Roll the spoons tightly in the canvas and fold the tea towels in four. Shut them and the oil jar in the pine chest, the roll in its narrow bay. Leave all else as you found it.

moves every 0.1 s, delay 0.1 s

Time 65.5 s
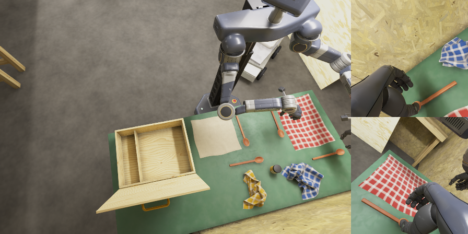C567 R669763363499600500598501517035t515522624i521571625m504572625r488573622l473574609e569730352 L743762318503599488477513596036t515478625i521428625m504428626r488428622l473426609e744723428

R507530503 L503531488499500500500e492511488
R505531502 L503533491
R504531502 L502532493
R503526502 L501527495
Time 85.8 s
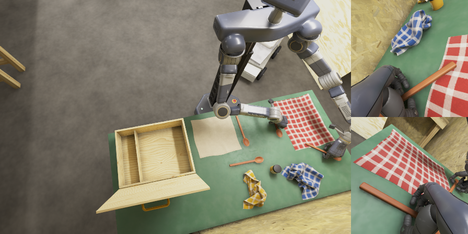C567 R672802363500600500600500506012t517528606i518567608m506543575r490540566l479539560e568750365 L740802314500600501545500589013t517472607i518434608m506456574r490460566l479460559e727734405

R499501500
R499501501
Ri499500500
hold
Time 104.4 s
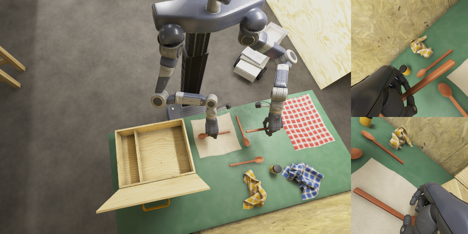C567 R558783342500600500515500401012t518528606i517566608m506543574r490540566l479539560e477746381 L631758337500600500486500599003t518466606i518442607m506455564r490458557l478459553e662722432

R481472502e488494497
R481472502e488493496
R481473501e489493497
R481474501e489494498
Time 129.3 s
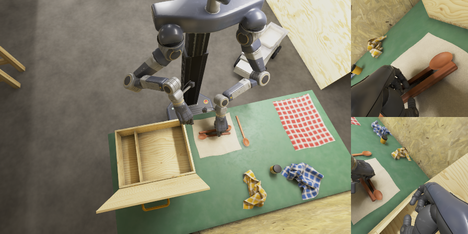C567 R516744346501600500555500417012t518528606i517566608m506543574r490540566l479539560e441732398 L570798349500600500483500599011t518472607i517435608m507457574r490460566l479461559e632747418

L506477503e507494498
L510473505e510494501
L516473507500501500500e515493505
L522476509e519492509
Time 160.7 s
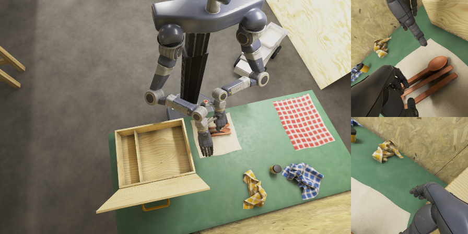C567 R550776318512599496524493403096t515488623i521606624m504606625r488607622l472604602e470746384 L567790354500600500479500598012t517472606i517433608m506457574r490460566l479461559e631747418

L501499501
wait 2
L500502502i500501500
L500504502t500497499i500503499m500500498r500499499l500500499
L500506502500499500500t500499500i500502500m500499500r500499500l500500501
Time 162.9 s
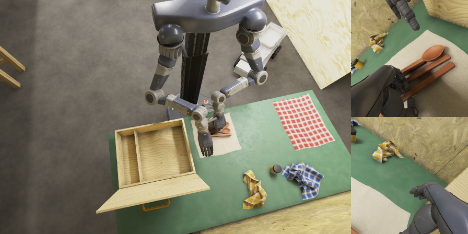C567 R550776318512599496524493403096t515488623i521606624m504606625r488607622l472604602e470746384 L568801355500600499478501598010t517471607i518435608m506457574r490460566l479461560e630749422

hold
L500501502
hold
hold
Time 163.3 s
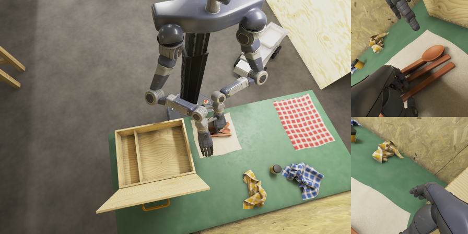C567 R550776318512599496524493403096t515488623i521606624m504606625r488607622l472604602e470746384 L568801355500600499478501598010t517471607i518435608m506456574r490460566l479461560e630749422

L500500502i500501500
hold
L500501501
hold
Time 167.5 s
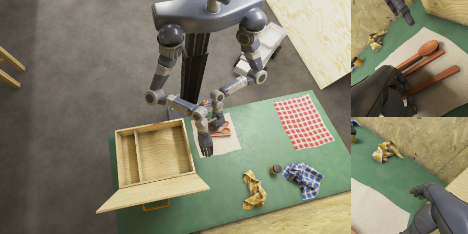C567 R550776318512599496524493403096t515488623i521606624m504606625r488607622l472604602e470746384 L567803359500600500478500598002t518466606i519442608m506456569r490460561l479461555e630750424

Li501505498m500500497r500500497l500499498
hold
Lm500499497r500499498
hold
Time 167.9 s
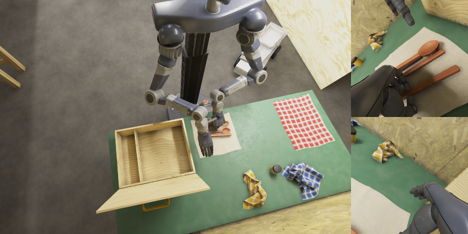C567 R550776318512599496524493403096t515488623i521606624m504606625r488607622l472604602e470746384 L567803359500600500478500598002t518466606i519442608m506456566r490460559l479460553e630750424

Lr499499499l500499499
hold
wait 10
L500498501
L500496501
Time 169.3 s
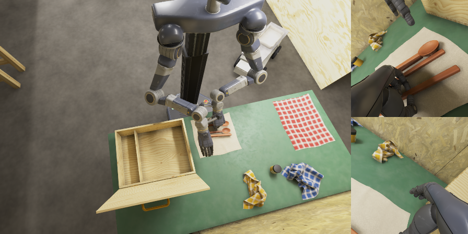C567 R550776318512599496524493403096t515488623i521606624m504606625r488607622l472604602e470746384 L567802359500600500478500598003t518466606i519442608m506455564r490459558l478459552e630750424

L500493500
L500492501
L501491501
L501491501
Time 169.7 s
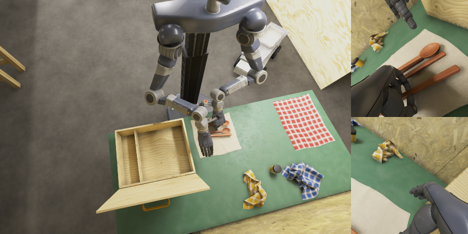C567 R550776318512599496524493403096t515488623i521606624m504606625r488607622l472604602e470746384 L567799359500600500478500598003t518466606i519442608m506455564r490459558l478459552e630750424

L500491501
L500491501
L500491501
L500491501
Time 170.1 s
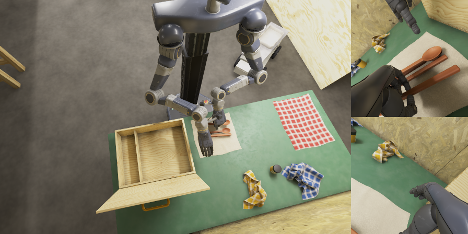C567 R550776318512599496524493403096t515488623i521606624m504606625r488607622l472604602e470746384 L567795359500600500478500598003t518466606i519442608m506455564r490459558l478459552e630750424

L500491501
L500491501
L500493501
L500495501
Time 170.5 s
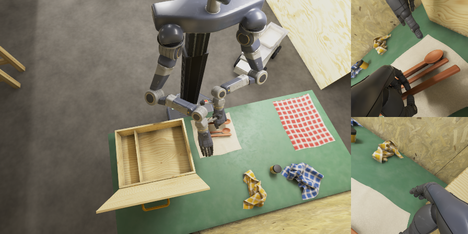C567 R550776318512599496524493403096t515488623i521606624m504606625r488607622l472604602e470746384 L567792359500600500478500598003t518466606i519442608m506455564r490459558l478459552e630750423

hold
hold
L500499501
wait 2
L501500498500499500500
L501499495500498500500
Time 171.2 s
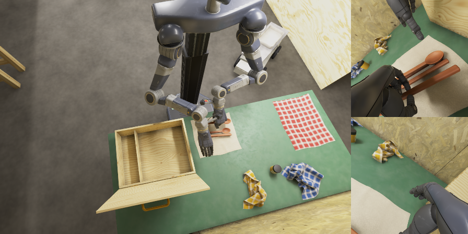C567 R550776318512599496524493403096t515488623i521606624m504606625r488607622l472604602e470746384 L567791359500600500478500598003t518466606i519442608m506455564r490459558l478459552e630750423

L502499493500496500500
L503500490500495500500
L502500489500496500500
L502499489500496500500
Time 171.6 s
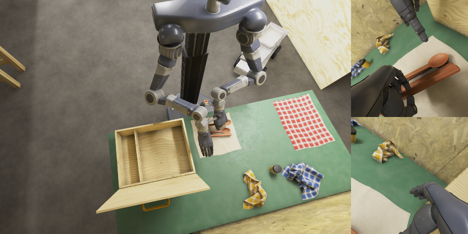C567 R550776318512599496524493403096t515488623i521606624m504606625r488607622l472604602e470746384 L568791355500600500473500596003t518466606i519442608m506455564r490459558l478459552e628750422

L503499489500495500500
L504499489500495500500e497497489
L503500489499495500500
L502502490499496500500
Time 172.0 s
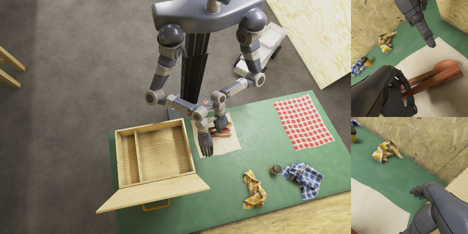C567 R550776318512599496524493403096t515488623i521606624m504606625r488607622l472604602e470746384 L569791350500600501467499594003t518466606i519442608m506455564r490459558l478459552e626750418

L502504492500497500500
L502506494
L501508496
L501509498
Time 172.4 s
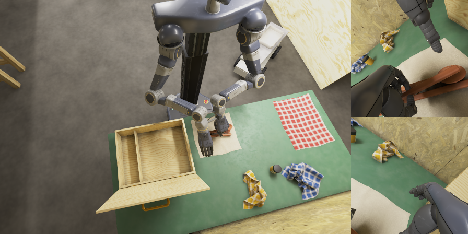C567 R550776318512599496524493403096t515488623i521606624m504606625r488607622l472604602e470746384 L570793346500600500462500593003t518466606i519442608m506455564r490459558l478459552e625749415

L501509500
L500506501
L500503501
hold
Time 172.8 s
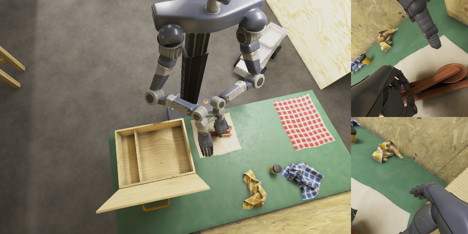C567 R550776318512599496524493403096t515488623i521606624m504606625r488607622l472604602e470746384 L570797345500600500462500593003t518466606i519442608m506455564r490459558l478459552e624750416

hold
hold
L500498501
hold
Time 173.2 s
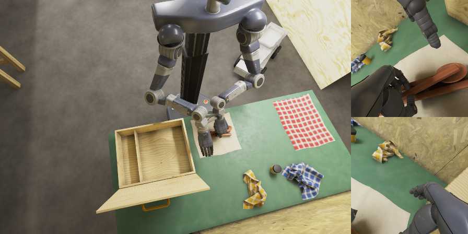C567 R550776318512599496524493403096t515488623i521606624m504606625r488607622l472604602e470746384 L570797345500600500462500593003t518466606i519442608m506455564r490459558l478459552e624750416

L500498501
Li500504498r500499500
Lt500499500i500501500
L500499502t500501500i500499500r500501500
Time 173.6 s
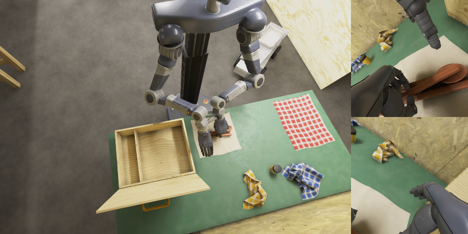C567 R550776318512599496524493403096t515488623i521606624m504606625r488607622l472604602e470746384 L570797345500600500463500593003t518466606i519442608m506455564r490459558l478459552e624750416

L500499503t500503500i500498500r500501500
L500500503t500504501i500497500
Lt500503500i500498500
Lt500500499i500497500m500501503r500500502l500500502
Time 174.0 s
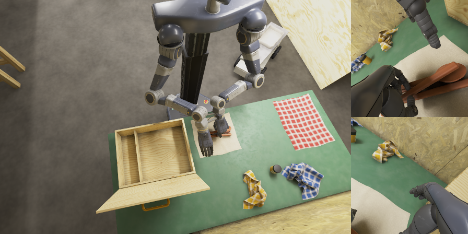C567 R550776318512599496524493403096t515488623i521606624m504606625r488607622l472604602e470746384 L570797345500600500462500593007t518469607i519439609m506455564r490459558l478459552e624750417

Lt500499499m500501506r500502503l500501504
Li499499499m500500506r500501505l500501503
Lt499499501m500500506r500500504l501502503
Lm500500504r500499503l501501503
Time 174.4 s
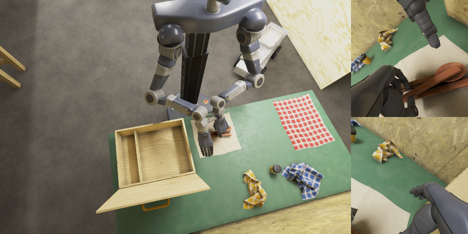C567 R550776318512599496524493403096t515488623i521606624m504606625r488607622l472604602e470746384 L570797345500600500462500593008t518469606i518437608m506456570r490461562l478460556e624750417

Lm500500502r500499503
Lm500500502r500500502
L500498501r500500502l500500502
L500495501
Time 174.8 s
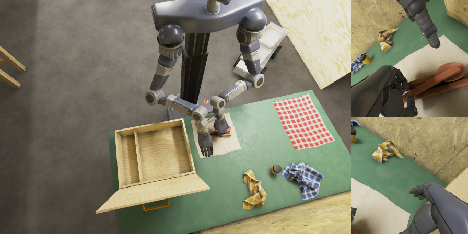C567 R550776318512599496524493403096t515488623i521606624m504606625r488607622l472604602e470746384 L570797345500600500462500593007t517468607i518437608m506456574r490460565l479461558e624750417

L500490501
L502485501e504495494
L504481500
L507482498499501500500
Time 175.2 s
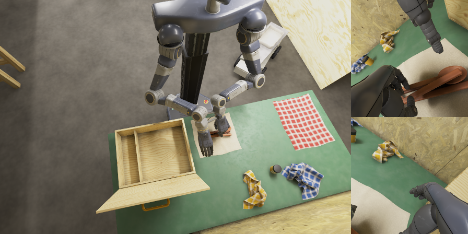C567 R550776318512599496524493403096t515488623i521606624m504606625r488607622l472604602e470746384 L570792345500600500462500593007t517468607i518437608m506457574r490460566l478461560e625749415

L511484496499502500500
L515486496499503501500
L516488495499503501500
L518490494498503501500
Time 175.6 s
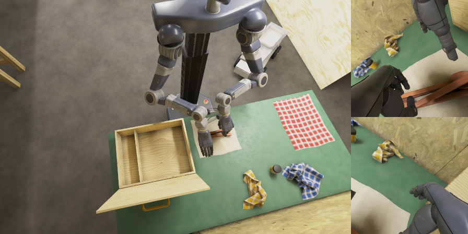C567 R550776318512599496524493403096t515488623i521606624m504606625r488607622l472604602e470746384 L576785343499600499466501594007t517468607i518437608m506457574r490460566l478461560e630747416

L519490493498503501500
L519490493498503501500e515494505
L518490493498503501500
L517491491499503501500
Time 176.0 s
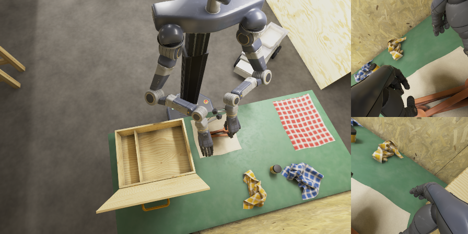C567 R550776318512599496524493403096t515488623i521606624m504606625r488607622l472604602e470746384 L583781340497600496470503595007t517468607i518437608m506457574r490460566l478461560e634746419

L517492489499503502500
L516493488498503502500
L515494486497502502500
L514495485497502502500
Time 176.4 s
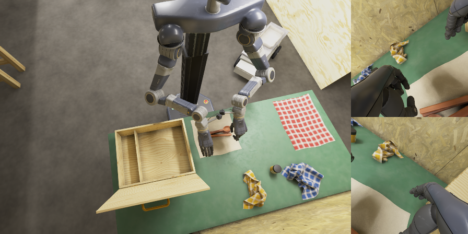C567 R550776318512599496524493403096t515488623i521606624m504606625r488607622l472604602e470746384 L591778334494600493474505597007t517468607i518437608m506457574r490460566l478461560e640743421

L513495485498502502500
L510496487498501501500e506492495
L507497491498500501500
L503498496
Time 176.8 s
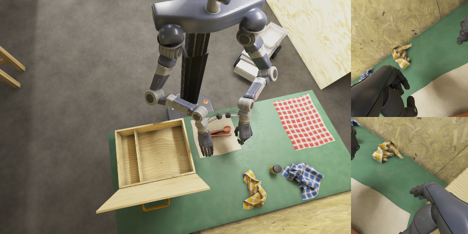C567 R550776318512599496524493403096t515488623i521606624m504606625r488607622l472604602e470746384 L595776328492599491476507597007t517468607i518437608m506457574r490460566l478461560e642741420

L501499500
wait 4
L499500502
hold
hold
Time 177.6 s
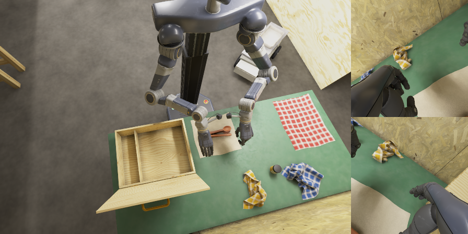C567 R550776318512599496524493403096t515488623i521606624m504606625r488607622l472604602e470746384 L596776327492599490476507597007t517468607i518437608m506457574r490460566l478461560e642741420

hold
L499499501500501500500t500501501i500499502m500500501
Lt501508509i499490511m499500509r500501505l501500501
L500500501500500500500t501522517i498475517m498487533r499499525l502503513
Lt500535515i501464513m497458547r497473550l499491538
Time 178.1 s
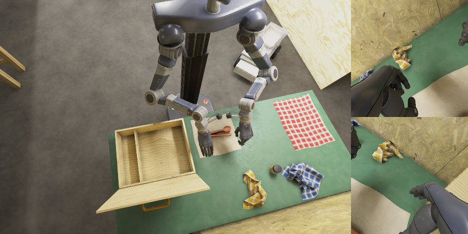C567 R550776318512599496524493403096t515488623i521606624m504606625r488607622l472604602e470746384 L596776327492599491477507597014t518473612i517431615m506457580r490461569l479461561e642740420

Lt500532508i502469505m498445540r497440549l493459547
Lt498522501i504486501m500455518r499441529l491435528
Lt497511498i504494499m501473502r500464507l494445505
Lm500487499r501484498l499474495
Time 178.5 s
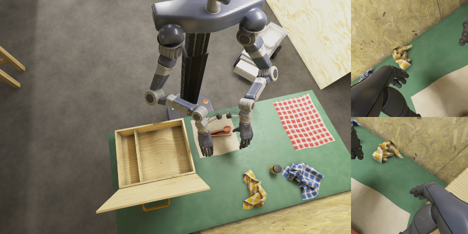C567 R550776318512599496524493403096t515488623i521606624m504606625r488607622l472604602e470746384 L596776327492599491476507597096t516511624i520397625m504400626r488402623l471405607e642741420

Li501497499r500491499l501492497
Ll500496498
Lt500501500
hold
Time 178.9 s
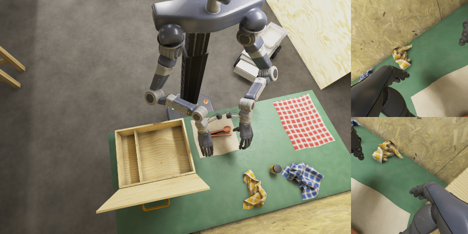C567 R550776318512599496524493403096t515488623i521606624m504606625r488607622l472604602e470746384 L596776327492599491476507597096t515512623i521396625m504393625r488393622l472397603e642741420

Ll500499499
Rt500503501i500499500m500499500r500499500 Lt500497501i500501500m500501500r500501500l500501500
R500500500t500513501i500491501m500490500r500491500l500493504 L500500500t500488502i500509501m500509500r500509500l501507503
R500502500t500511501i500488501m500488500r500488500l500491505 L500501500i500511500m500512500r500512500l500511505
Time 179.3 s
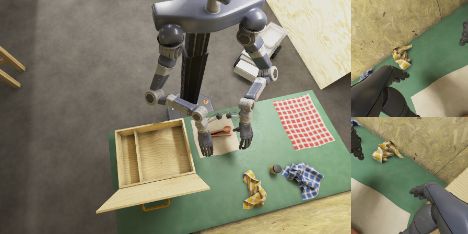C567 R550776318512599496524493403096t515492624i521602625m504604625r488604622l472603603e470746384 L596776327492599491476507597096t515509624i521399626m504396625r488396622l473401605e642741420

R500503499t500513500i500489500m500488500r500489499l500491504 L500502499t500488501i500509500m500512500r500510499l500512504
R501504498t500511499i500490499m500488500r500489500l501490504 L500504498t500490499i500509499m500512500r500510499l500513502
R501505497t500512500i500489500m500488500r500489500l500492502 L500505498t500491500i500511500m500512500r500511500l500511500
R501505497t500514500i500488500m500488500r500488500l500486502 L500505498t500490500i500511500m500512500r500512500
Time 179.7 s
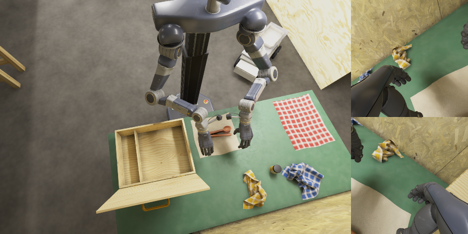C567 R551778317512599496524493403067t515506624i521589625m504589625r488591622l472592608e471746384 L596778326492599491476507597070t515495625i521411625m504410625r488409621l473417610e642741419

R501505498t500513500i500487500m500488500r500489500l500487500 L500505498t500489500i500512500m500512500r500512500l499508499
R501505498t500511500i500488500m500488500r500488500l500489500 L500505498t500490500i500512500m500512500r500512500l500504500
R501505498t500509500i500488500m500488500r500488500l500490500 L499505498t500491500i500512500m500512500r500512500l500505500
R501505498499500500500t500499500i500499500m499500500r500492500l500495500 L500505498t500490500i500506500m500505500r500510500l500505500
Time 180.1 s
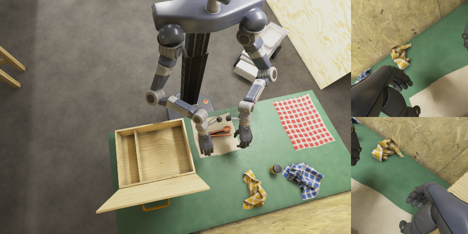C567 R551781316512599496524493403034t515522624i521571626m504572625r488574622l472575609e472746383 L596781325492599491476507597040t515482625i521428626m504427626r488426622l473426609e641741419

R500505498t500505499i500497499m500499499r500494500l500495500 L500505499t500491500i500504500m500505500r500505500
R500506498t500503500i500498500m500497500 L500505499t500497499i500504499r500503500
R501505498t500503500m500495500 L500506499t501495498i500506499m500505499
R501505499t500502500 L500506499t500497500i500502500m500501500
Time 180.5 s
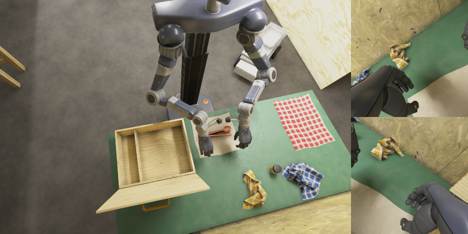C567 R551783314512599496524493403029t515525624i521569625m504570625r488568622l472570609e472746384 L596783324492599491476507597028t515475624i521433625m504432625r488432622l472430609e640742419

R500506499t500503500i500498500m500500499 L500506499t500493499i500502500m500501499
R500506499t500507499i500496499m500499500 L500506499t500501501i500497501m500499501
R500505499t500501500i500498500 L500506499i500498500
R500506499t500498501i500501500 L499505499
